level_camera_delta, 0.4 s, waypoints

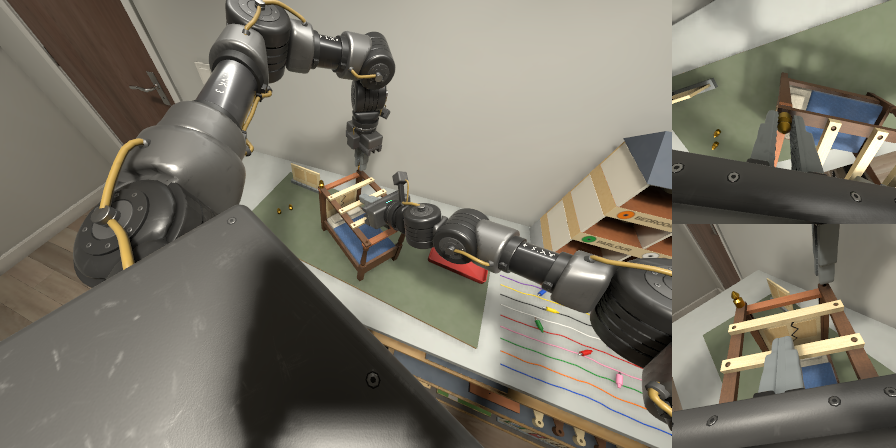R 79 486 454, -48 43 77, 85 1 53, 0. L 76 482 595, 0 100 0, 52 0 -86, 15. Base. Head 46 53. Camera 1533, 0 80 60, 100 0 0

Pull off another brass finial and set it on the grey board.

R501517499496500497501 L500495502500500500485 B500500500
